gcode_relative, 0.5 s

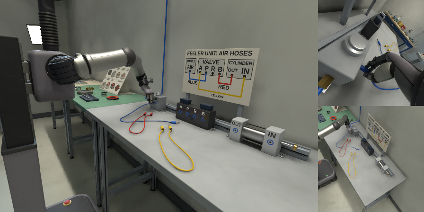R 566 -66 57, 11 -1 -99, -16 -99 -1, 7, tips 12 29 104, 20 49 105, 5 49 105, -9 36 47. Base. Camera -87 -915 319, 63 73 -26, 77 -64 5

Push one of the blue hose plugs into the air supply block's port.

G91 G1 X16.0 Y1.6 Z0.9 A0.0 B0.0 C0.0 S0.0
M100 (thumb) 1.9 10.0 -8.6
M100 (index) -1.4 -6.1 -3.6
M100 (middle) -1.0 -5.6 -3.6
